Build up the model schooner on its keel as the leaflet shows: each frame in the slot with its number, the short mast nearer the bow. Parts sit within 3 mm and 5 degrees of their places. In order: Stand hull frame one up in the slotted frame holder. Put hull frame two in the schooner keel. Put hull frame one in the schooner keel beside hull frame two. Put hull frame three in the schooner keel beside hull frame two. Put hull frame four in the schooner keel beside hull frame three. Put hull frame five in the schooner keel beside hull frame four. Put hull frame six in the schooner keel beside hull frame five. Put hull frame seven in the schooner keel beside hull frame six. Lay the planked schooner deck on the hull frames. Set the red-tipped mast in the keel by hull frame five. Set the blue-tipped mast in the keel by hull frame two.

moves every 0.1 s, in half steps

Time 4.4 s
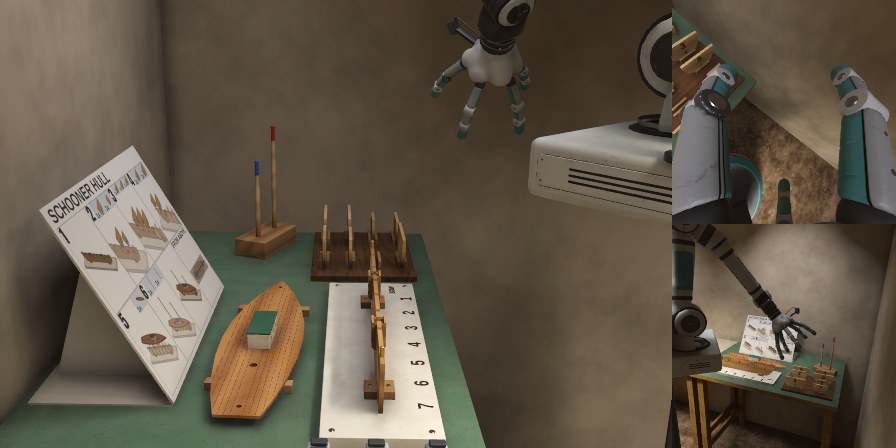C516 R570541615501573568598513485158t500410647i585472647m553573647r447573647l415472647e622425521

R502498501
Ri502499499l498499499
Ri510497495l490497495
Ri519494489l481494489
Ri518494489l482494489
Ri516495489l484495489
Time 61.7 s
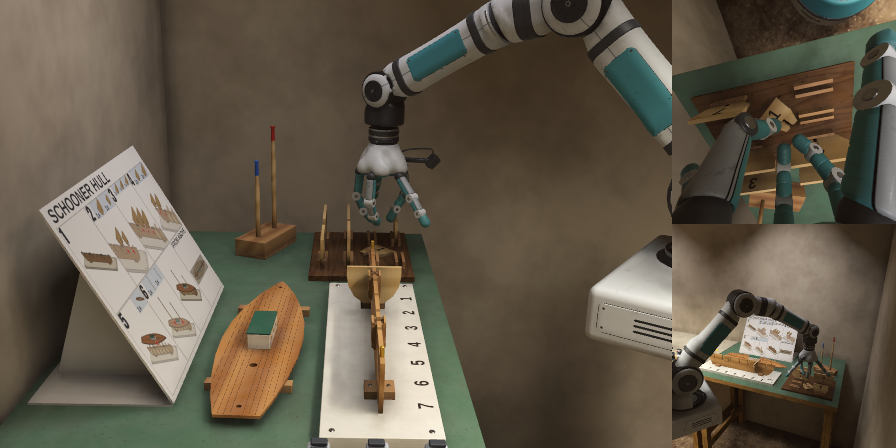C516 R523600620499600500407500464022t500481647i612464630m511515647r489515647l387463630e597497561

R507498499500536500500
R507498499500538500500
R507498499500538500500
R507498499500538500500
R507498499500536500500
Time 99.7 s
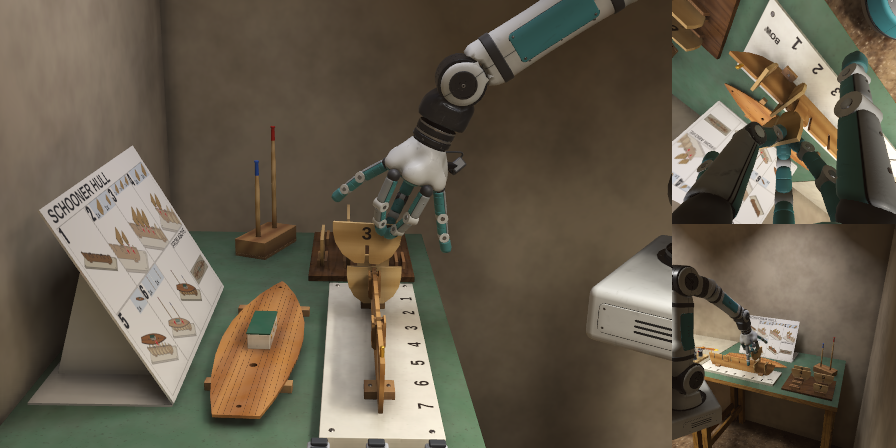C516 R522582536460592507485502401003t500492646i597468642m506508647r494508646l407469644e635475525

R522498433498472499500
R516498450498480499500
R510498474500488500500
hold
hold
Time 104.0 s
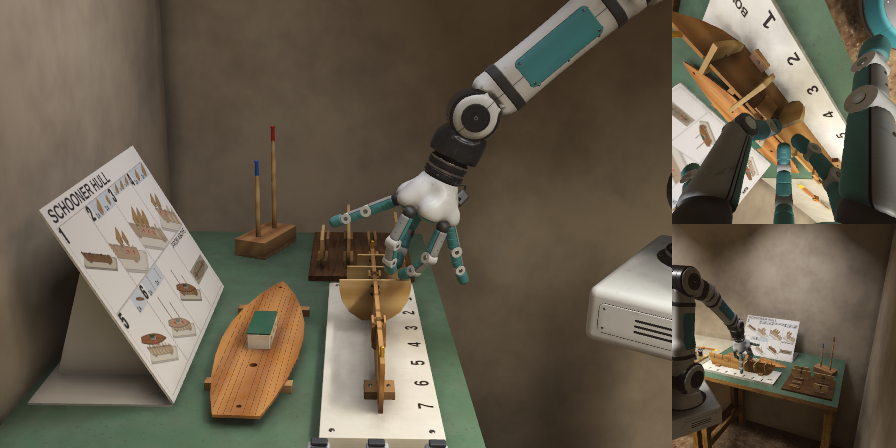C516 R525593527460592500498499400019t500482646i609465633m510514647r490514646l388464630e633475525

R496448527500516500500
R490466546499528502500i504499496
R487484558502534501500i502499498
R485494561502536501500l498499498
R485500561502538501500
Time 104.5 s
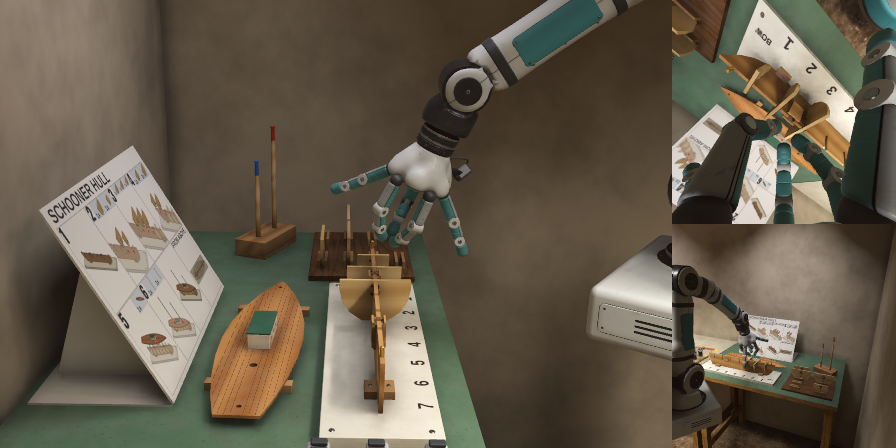C516 R522584539461592510475500403019t500482646i613463629m510514647r490514646l389464631e635475525

R487500562501538503500
R487500562502538501500l499500499
R487496562504538502500
R487498562504538502500
R487498562502538501500
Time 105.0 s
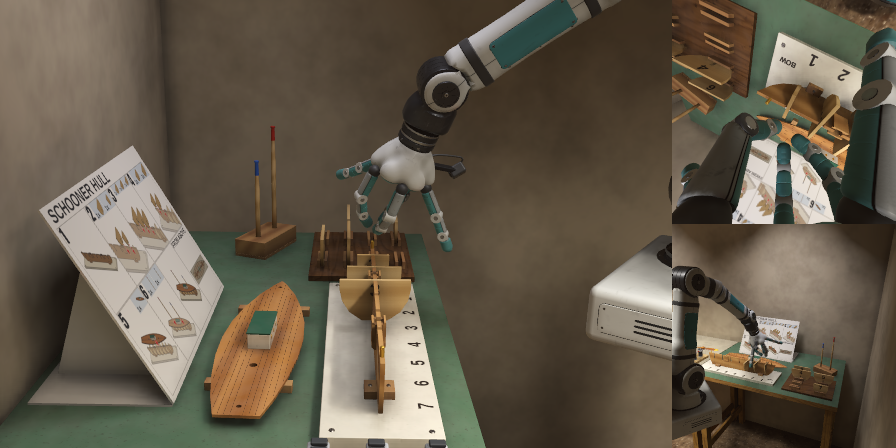C516 R518584554465591523446501416019t500482646i613463629m510514647r490514646l388464630e627476527

R487500562502538501500
R485498561502538501500
R485498561502538501500
R488498560502538501500
R488498560504538502500
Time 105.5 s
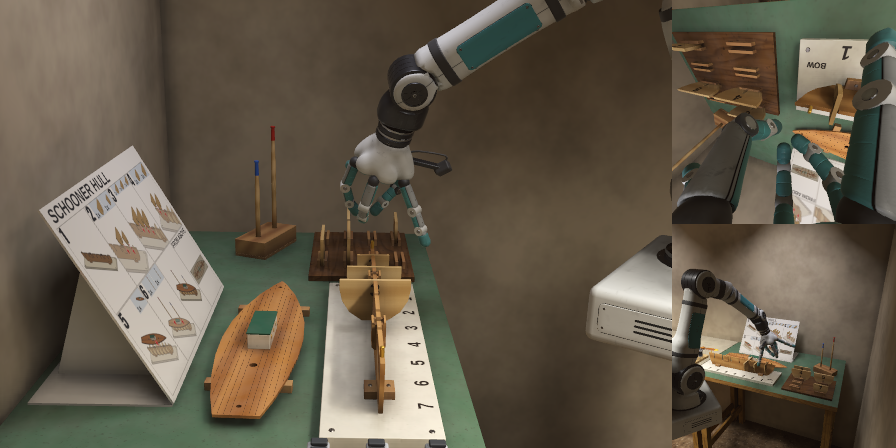C516 R514584572477591535418501443019t500482646i613463629m510514647r490514646l388464630e617479530

R487498562504538502500
R487498562502538501500
R485498561501538503500
R485498561503536503500
R487498562504536502500
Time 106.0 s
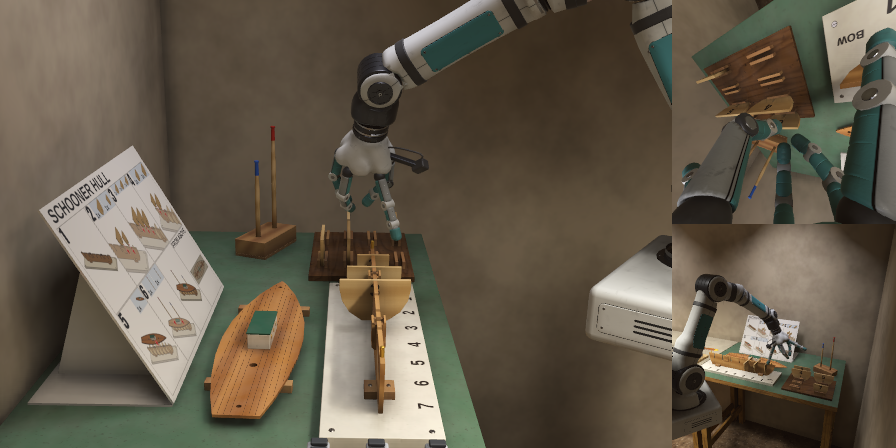C516 R510584589489590543403500475019t500482646i613463629m510514647r490514646l388464630e605484536

R487500562502538501500l498499498
R487504558502536501500
R492524541502524501500
R497538521502512501500l500500499
R501528507
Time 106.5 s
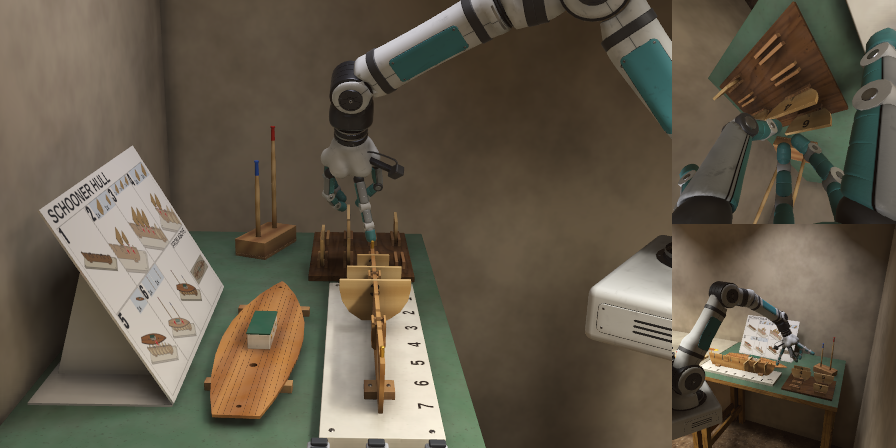C516 R507588601500589545400500500019t500482646i613463629m510514647r490514646l387463629e595491542

hold
hold
Rl500500501
R502502501
R502522501l500500501
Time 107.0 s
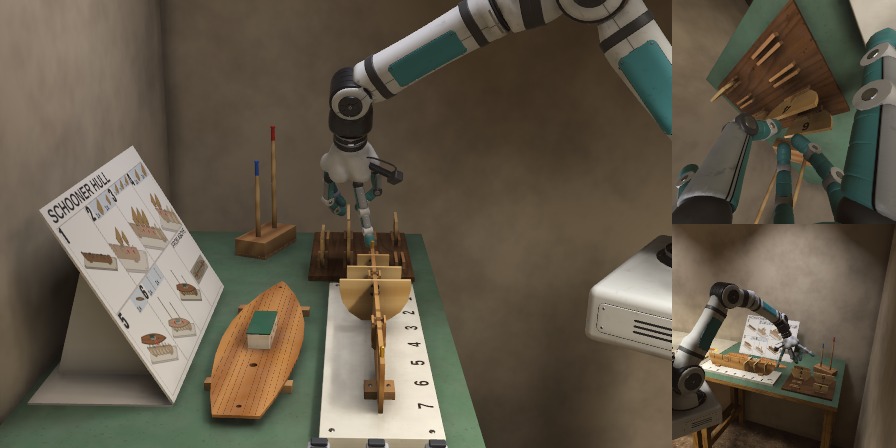C516 R507590602500589546400500501019t500482646i613463629m510514647r490514646l387463629e594491542

R503542499
R503554499498502499500
R503552499l499500499
R504542502
R504530500
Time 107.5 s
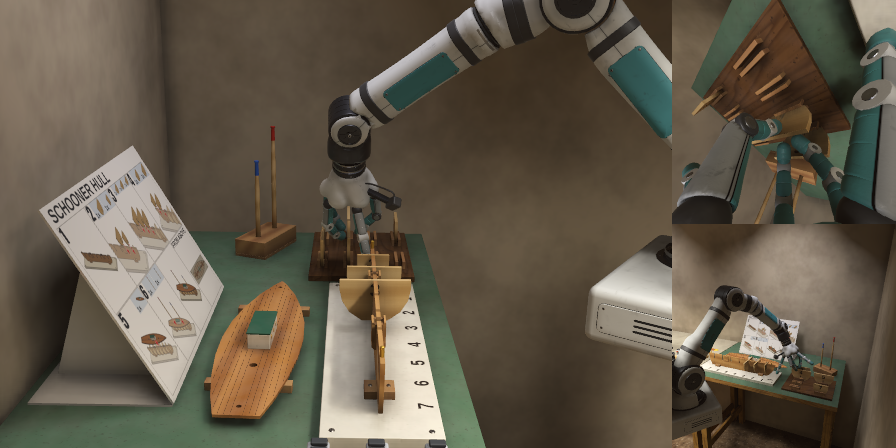C516 R507603601501589545400501502019t500482646i613463629m510514647r490514646l388464630e589495544

R503514499l498499498
hold
hold
Rt500501500m499499500r501499500l500500499
Rt500504500m497496500r503496500
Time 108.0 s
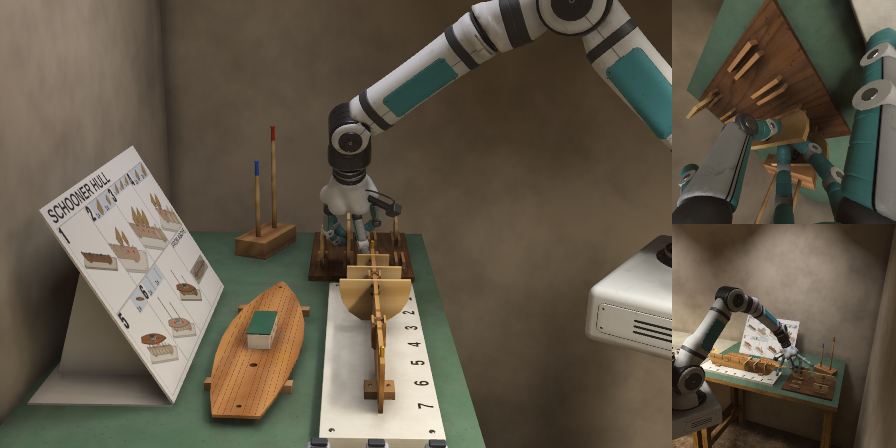C516 R507605601501589545400501501019t500482646i613463629m510514647r490514646l387463629e588496544

hold
Rt500504500m497496500r503496500
Rt500504500m497496500r503496500
Rt500504500m497496500r503496500
Rt500504501m496495500r503496500
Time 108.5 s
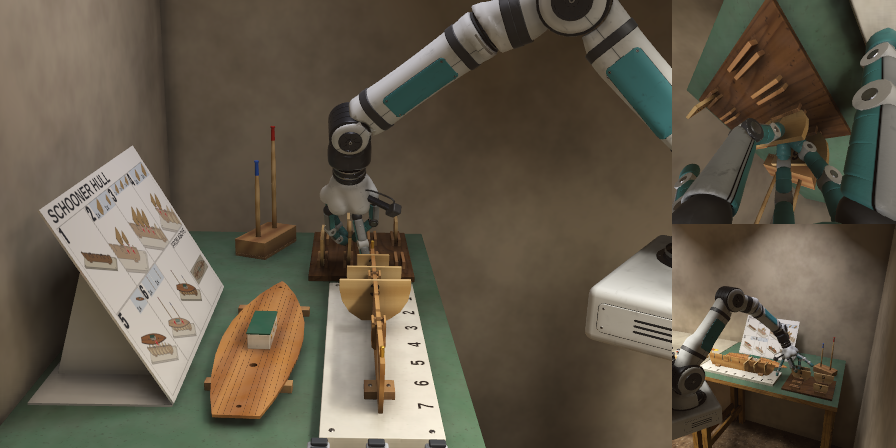C516 R507605601501589545400501501007t500488647i613463629m507509648r493509647l388464629e588496544

Rt500499500m498498500r505494501
Rt500504498m496496497r504496497l500500501
Rt500511492i496501503m493491492r507491492l502500502
Rt500518488i494502505m489487488r510487487l504501504
Rt500518488i494502505m489486488r511487488l506502505
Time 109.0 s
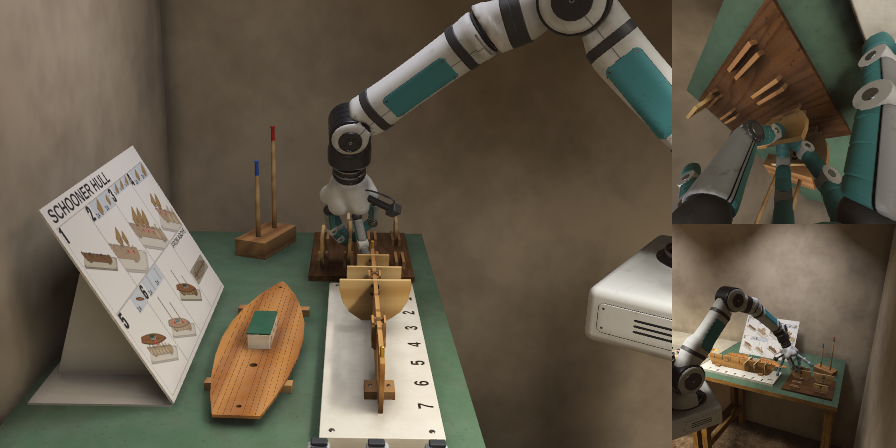C516 R507605601501589545400501501003t500490646i609464632m506507647r494507647l389464631e588496544

Ri494502505l506502505
Ri494502505l506502505
Ri494502504l506502505
Ri494502504l506502504
Ri494502504l506502504
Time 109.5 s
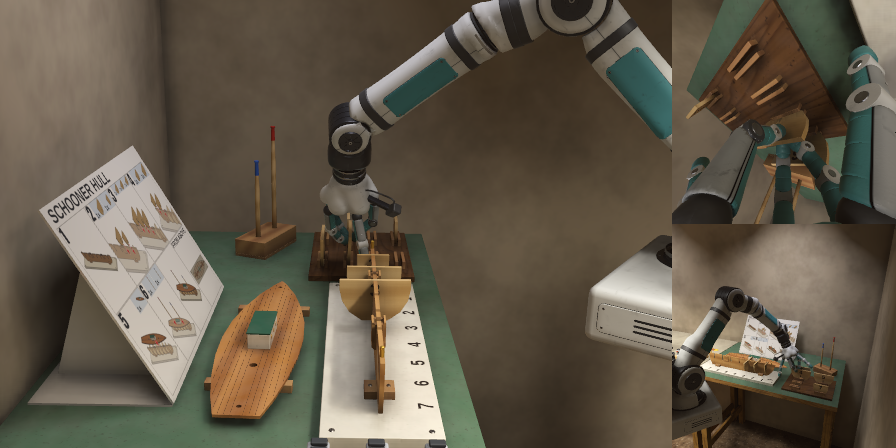C516 R507605601501589545400500501002t500490646i600467639m506507646r494507647l398467638e588496544

R502494501i494502504l506502504
R502472501i493502504l507502504
R502446501i494502503l507502504
R503424497499498502500l506502503
R506414492499494502500i496502502l506502503
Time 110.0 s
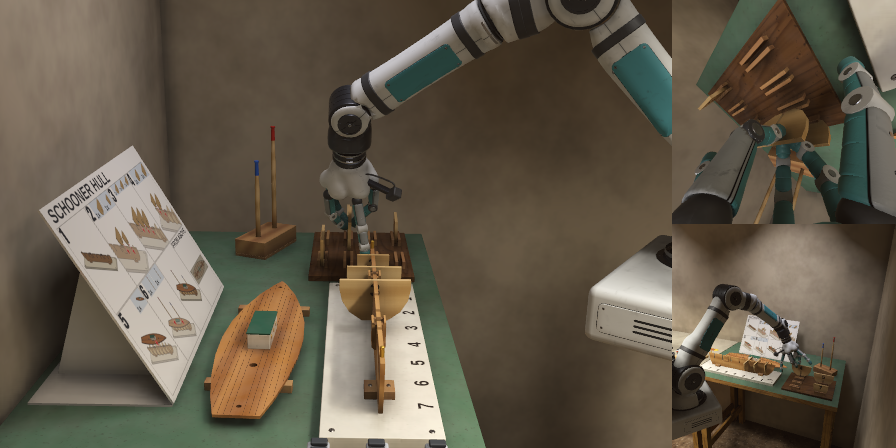C516 R507595601500589545400500501002t500490646i592470644m506507646r494507647l407469643e592492542

R511422472500486500500
R513440449501476498500
R515462434503468499500
R516478431503464499500
R518490431500464500500
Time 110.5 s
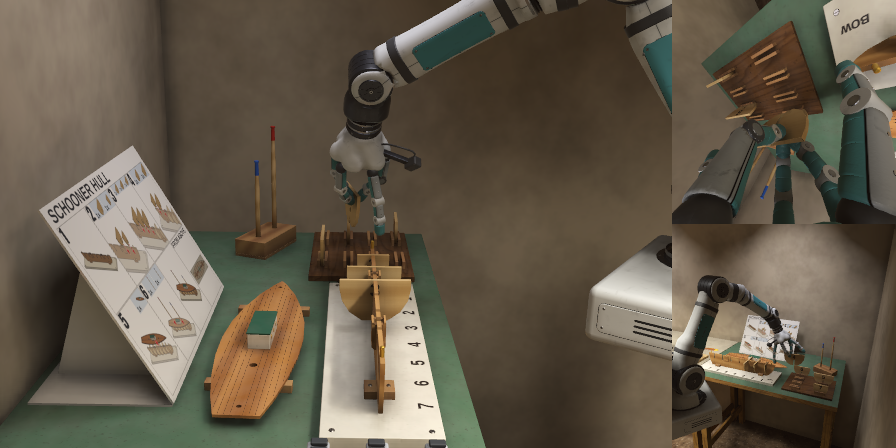C516 R509582590492589545402500481002t500490646i590471645m506507646r494507647l411471645e605484535

R517496429500464500500
R517498429500464500500
R517498429501462498500
R517498429501462498500
R517498429500464500500
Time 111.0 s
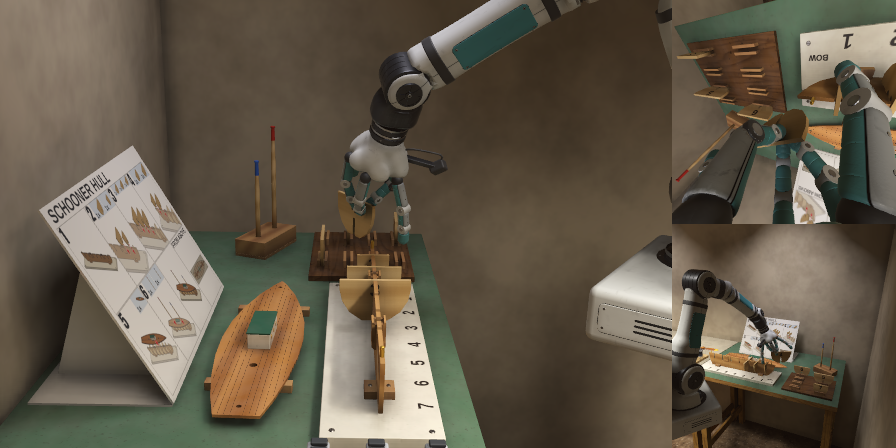C516 R513582569476589540416502446002t500490646i590471645m506507646r494507647l411471645e617479529

R519498430498464499500
R517498429498464499500
R517498429500464500500
R517498429500462500500
R517498429501462498500
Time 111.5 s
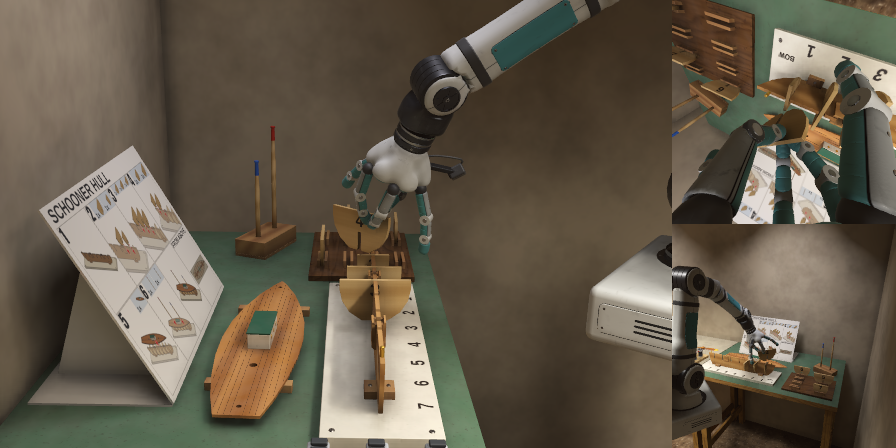C516 R516582551466588532436502424002t500490646i589471645m506507646r494507647l411471645e628476525

R517498429501464498500
R517500429500464500500
R516498431498462499500
R516498431498462499500
R515498430500464500500
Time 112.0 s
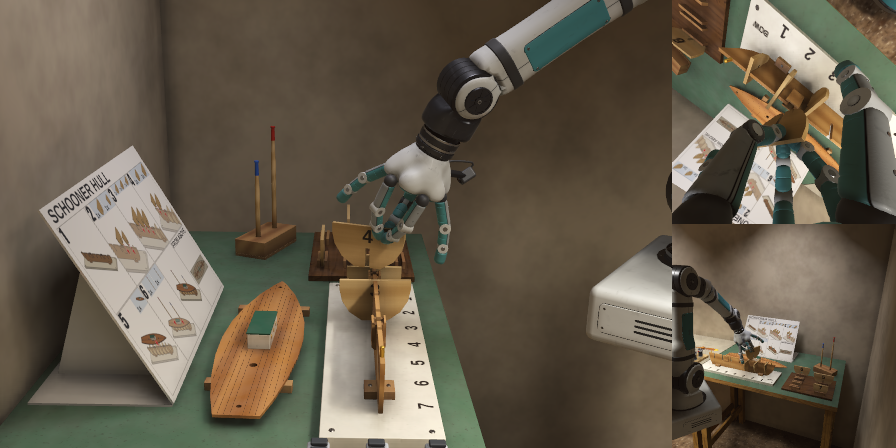C516 R521582529457589517469504405002t500490646i589471645m506507646r494507647l411471645e636475524

R515498430500464500500
R516500432501464498500
R514498445500470500500
R510498458498478499500
R506498478498488499500
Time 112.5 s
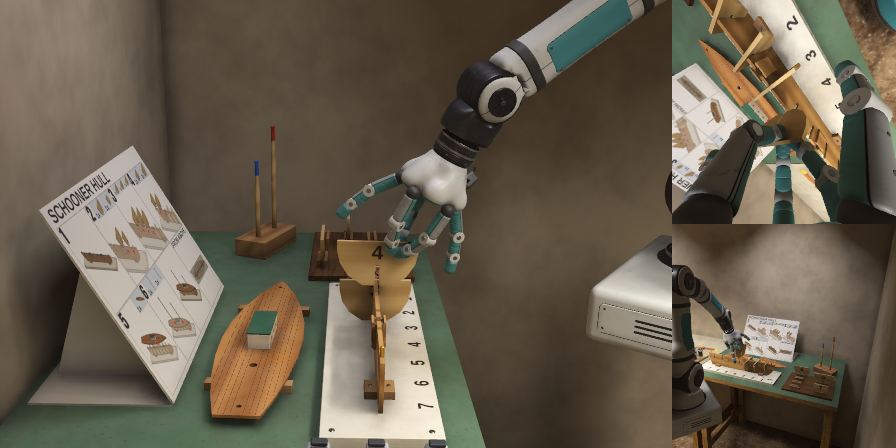C516 R524581513454589506497505400002t500490646i589471645m506507646r494507647l411471645e640475524

hold
hold
hold
hold
R502502501497500501500
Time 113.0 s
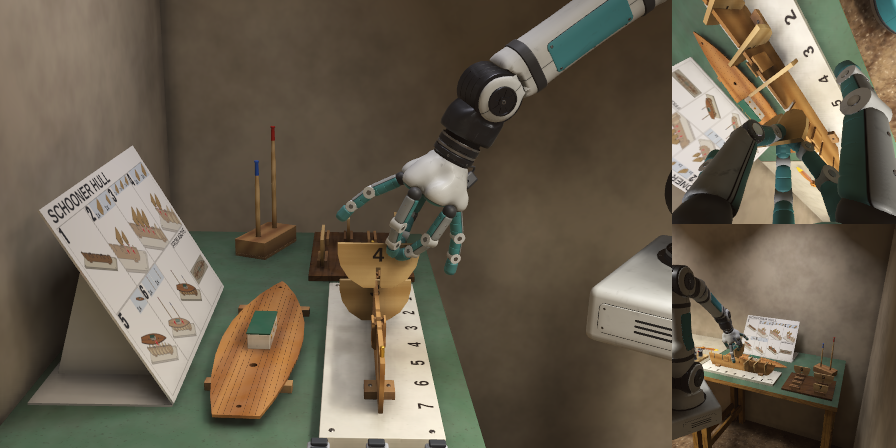C516 R524581512454589504499504400002t500490646i589471645m506507646r494507647l411471645e640475524

R502508501496498500500
R502512501m489487489r511488489
R502516501
R502520501
R502526501
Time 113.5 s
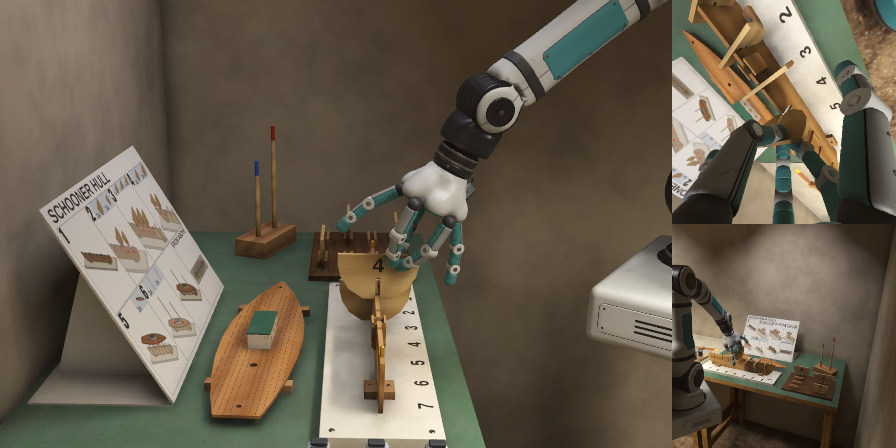C516 R524586512455589502499502400002t500490646i589471645m506507646r494507647l411471645e637475524

R502528501
R502530501
R502526501
R502526501
R502530501
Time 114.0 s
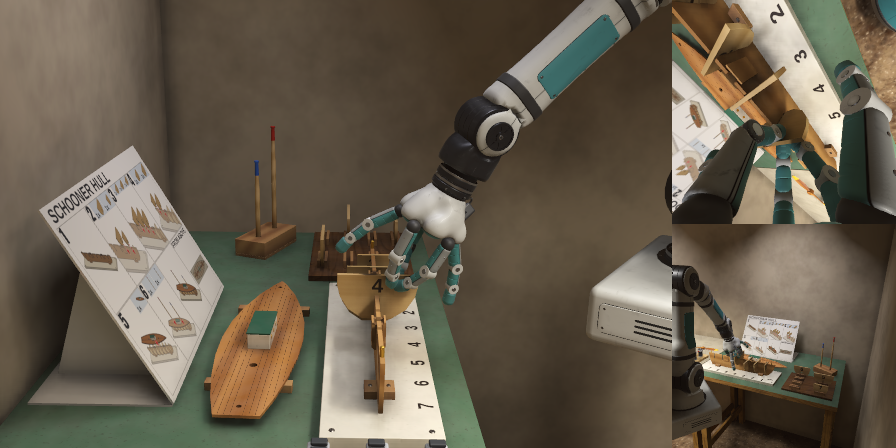C516 R524594512455589502499502400002t500490646i589471645m506507646r494507647l411471645e632476523

R502536501
R501534503
R502526501
R502512501
hold
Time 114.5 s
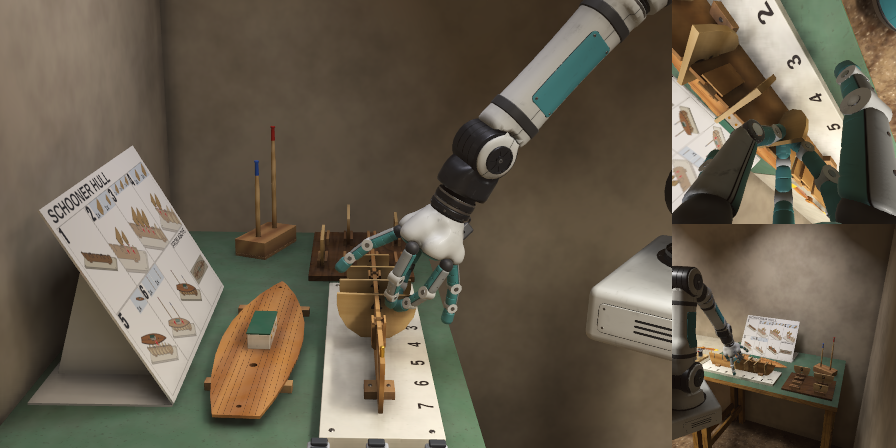C516 R523601512455589502499502400002t500490646i589471645m506507646r494507647l411471645e627476522

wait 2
Rt500509495m494493495r506494495
Rt500499500m500499500r500499500
Rm500501500r500501500
hold
Rt500500499m500501499r500501499
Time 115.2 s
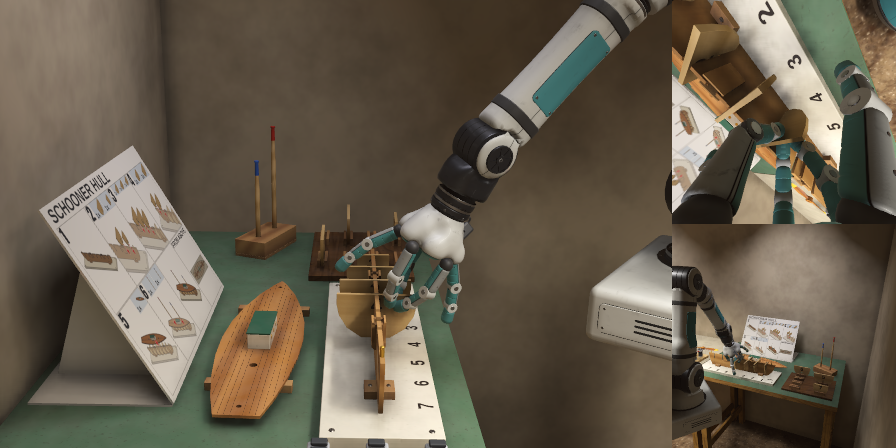C516 R523601512454589502499502400006t500488646i589471645m507508647r493508647l411471645e627476522

Rt500499499m501501499r500501499
Rt500495499i502499499m503503499r498504499l498500499
Rt500493500i512496493m504505500r497505500l488496493
Rt500495501i513496492m503505500l484495491
Rt500498501i513496492l484495490
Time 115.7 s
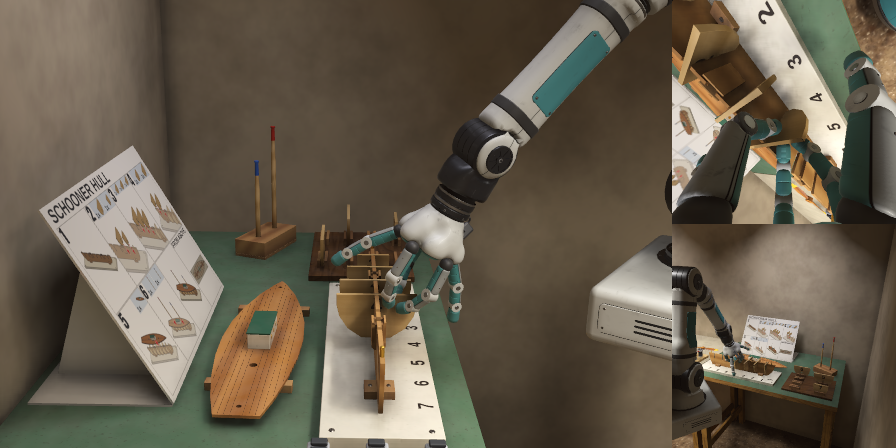C516 R523601512455589502499502400018t500482646i600468639m510513646r490513647l399467639e627476522

Rt500501501i512496492l488496491
R504494500i509497493r500501500l492497493
R504480500i507497494l494498495
R503458499i505498496
R500446513500506500500
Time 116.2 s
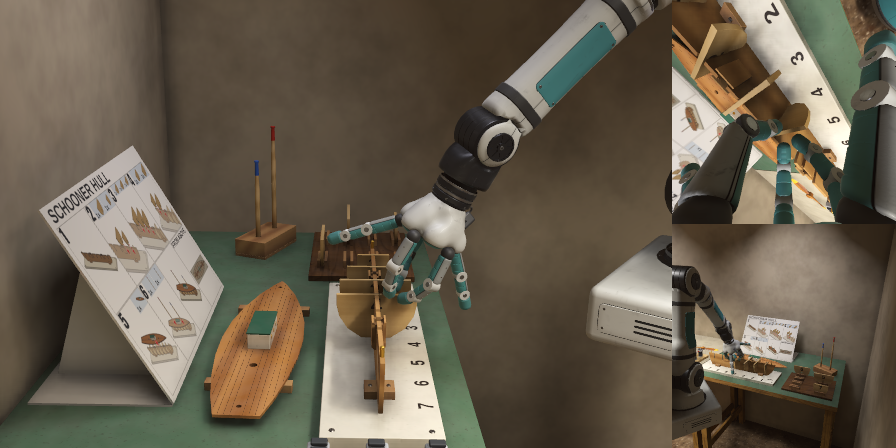C516 R524597512454589502499502400019t500483647i612464630m511514646r490514647l388463630e630476523

R498446539498514499500l499500499
R492460565498524499500
R489480587498532499500
R487494600500536500500
R486498603500538500500i502499498
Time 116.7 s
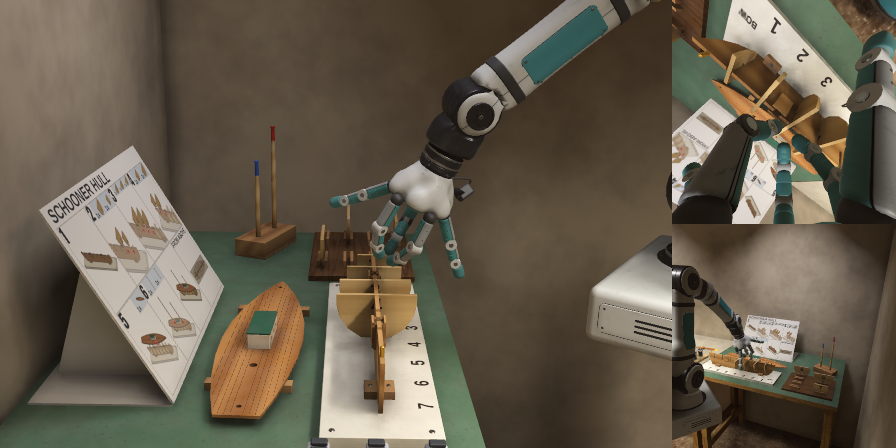C516 R521588532457589513474501404019t500483647i611464631m511514646r490514647l389464631e633476524

R486498603500540500500
R487498604500540500500
R487500604500540500500i501500499
R487498604500540500500
R487498604500538500500
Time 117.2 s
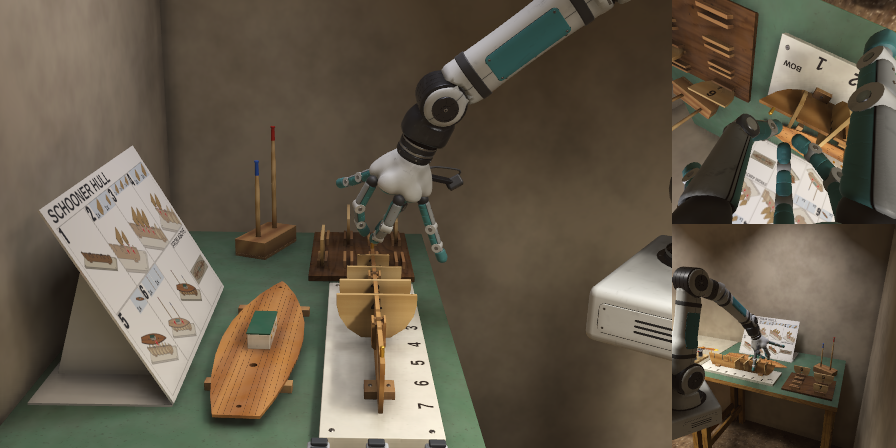C516 R517589560465590526441500419019t500483647i612464630m511514646r490514647l389464631e625477528

R487498604500538500500
R486498603500538500500
R486498603500540500500
R487498604500540500500
R488498602500538500500
